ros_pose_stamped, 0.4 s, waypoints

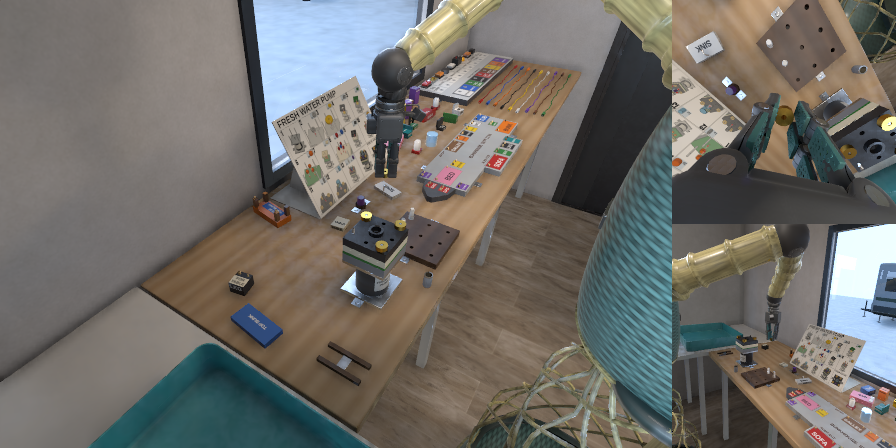R 659 -70 222, -1 -1 -100, -62 79 0, 22. Base. Camera 193 676 744, 50 -60 -63, -77 -64 0
pose: {position: {x: 0.6594, y: -0.0697, z: 0.2219}, orientation: {x: 0.327, y: -0.945, z: 0.002, w: 0.004}}
gripper: {position: 0.0217}
base: {forward: 0.0000, left: 0.0000, turn_left: 0.000}

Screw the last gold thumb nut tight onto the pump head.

pose: {position: {x: 0.6116, y: 0.0811, z: 0.2328}, orientation: {x: 0.502, y: -0.865, z: -0.001, w: 0.003}}
gripper: {position: 0.0115}
